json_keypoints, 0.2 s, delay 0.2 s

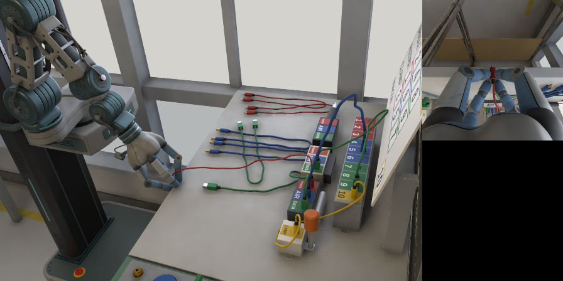R 467 -164 871, 56 0 -83, 58 71 39, 14, tips 0 -19 157, 19 0 157, 0 15 156, -17 0 157. Base. Camera 983 -901 1634, -37 72 -59, 92 38 -12
{"arm": {"points": [400.6, -164.7, 970.7, 457.2, -176.5, 864.1, 477.3, -152.1, 877.6], "thumb": [0.0, -18.6, 157.5], "index": [18.8, 0.0, 157.5], "middle": [0.0, 14.8, 156.3], "ring": [-16.6, 0.0, 156.6]}, "base": [0.0, 0.0, 0.000]}

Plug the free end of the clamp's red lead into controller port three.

{"arm": {"points": [400.8, -165.4, 975.0, 460.3, -172.1, 870.5, 472.1, -157.8, 878.2], "thumb": [0.0, -1.7, 147.5], "index": [-6.8, 0.0, 142.6], "middle": [0.0, -7.2, 142.3], "ring": [6.4, 0.0, 142.6]}, "base": [-0.2, 0.0, 0.000]}
